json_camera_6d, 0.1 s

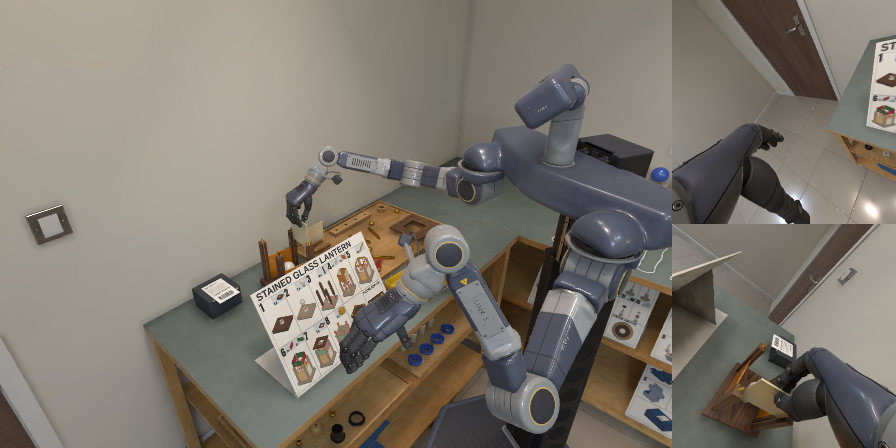R -120 -7 1461, -3 87 49, -84 24 -48, 0, tips 15 39 124, 24 52 126, 6 53 125, -10 43 56, -22 42 51. L 75 231 801, 5 87 49, 96 -17 20, 96, tips 15 12 123, 21 -106 124, 4 -106 125, -13 -107 122, -28 -104 102. Base. Camera 963, -4 -87 -49
{"right": {"position": [-0.120, -0.007, 1.461], "rotation": [0.537, 0.427, -0.727, -0.843, 0.240, -0.482], "gripper": 0.000, "thumb": [0.015, 0.039, 0.124], "index": [0.024, 0.052, 0.126], "middle": [0.006, 0.053, 0.125], "ring": [-0.010, 0.043, 0.056], "little": [-0.022, 0.042, 0.051]}, "left": {"position": [0.075, 0.231, 0.801], "rotation": [-0.260, -0.467, 0.845, 0.965, -0.168, 0.204], "gripper": 0.096, "thumb": [0.015, 0.012, 0.123], "index": [0.021, -0.106, 0.124], "middle": [0.004, -0.106, 0.125], "ring": [-0.013, -0.107, 0.122], "little": [-0.028, -0.104, 0.102]}, "base": [0.000, 0.000, 0.000]}

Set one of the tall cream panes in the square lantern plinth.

{"right": {"position": [-0.118, 0.018, 1.476], "rotation": [0.537, 0.427, -0.728, -0.843, 0.240, -0.481], "gripper": 0.000, "thumb": [0.016, 0.050, 0.120], "index": [0.023, 0.046, 0.124], "middle": [0.006, 0.048, 0.123], "ring": [-0.010, 0.044, 0.056], "little": [-0.021, 0.041, 0.051]}, "left": {"position": [0.075, 0.231, 0.802], "rotation": [-0.260, -0.467, 0.845, 0.965, -0.168, 0.204], "gripper": 0.096, "thumb": [0.015, 0.012, 0.123], "index": [0.021, -0.106, 0.124], "middle": [0.004, -0.106, 0.125], "ring": [-0.013, -0.107, 0.122], "little": [-0.028, -0.104, 0.102]}, "base": [0.000, 0.000, -0.001]}
